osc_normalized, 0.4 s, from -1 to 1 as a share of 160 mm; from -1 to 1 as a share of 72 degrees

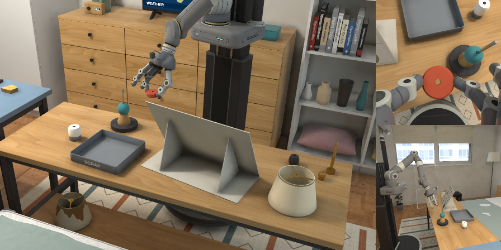R 505 -9 190, 48 -7 -88, -11 -99 2, 49, tips 0 -37 175, 30 95 176, 0 35 178, -30 95 176. Base. Camera 1821 1106 940, -72 -51 -47, -59 81 3

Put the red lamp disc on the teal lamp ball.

[0.115, -0.316, 0.172, 0.000, -0.001, -0.010, 0.55, 0.000, 0.000, 0.000, 0.000, 0.000, 0.000, 0.000, 0.000, 0.000, 0.000, 0.000, 0.000, 0.000, 0.000, 0.000]
